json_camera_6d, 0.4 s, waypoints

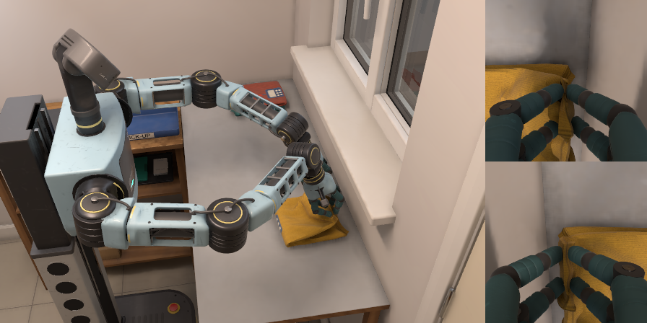R 246 129 1380, 42 66 63, -90 41 17, 2, tips 18 -9 130, 19 9 130, -19 10 131, -19 -7 131. L 227 54 1470, 42 65 63, 90 -40 -17, 0, tips 18 6 131, 19 -10 132, -19 -8 130, -19 10 130. Base. Camera 1119, -3 -76 -65
{"right": {"position": [0.246, 0.129, 1.380], "rotation": [0.143, 0.636, -0.758, -0.897, 0.407, 0.173], "gripper": 0.002, "thumb": [0.018, -0.009, 0.130], "index": [0.019, 0.009, 0.130], "middle": [-0.019, 0.010, 0.131], "ring": [-0.019, -0.007, 0.131]}, "left": {"position": [0.227, 0.054, 1.470], "rotation": [-0.142, -0.640, 0.755, 0.898, -0.404, -0.173], "gripper": 0.000, "thumb": [0.018, 0.006, 0.131], "index": [0.019, -0.010, 0.132], "middle": [-0.019, -0.008, 0.130], "ring": [-0.019, 0.010, 0.130]}, "base": [0.000, 0.000, 0.000]}

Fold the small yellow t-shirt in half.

{"right": {"position": [0.255, 0.135, 1.385], "rotation": [0.143, 0.635, -0.759, -0.890, 0.419, 0.183], "gripper": 0.000, "thumb": [0.018, 0.015, 0.116], "index": [0.019, -0.025, 0.106], "middle": [-0.019, -0.026, 0.105], "ring": [-0.019, 0.029, 0.104]}, "left": {"position": [0.236, 0.059, 1.476], "rotation": [-0.141, -0.636, 0.759, 0.889, -0.418, -0.185], "gripper": 0.000, "thumb": [0.018, -0.020, 0.114], "index": [0.019, 0.028, 0.104], "middle": [-0.019, 0.024, 0.106], "ring": [-0.019, -0.024, 0.107]}, "base": [0.000, 0.000, 0.001]}
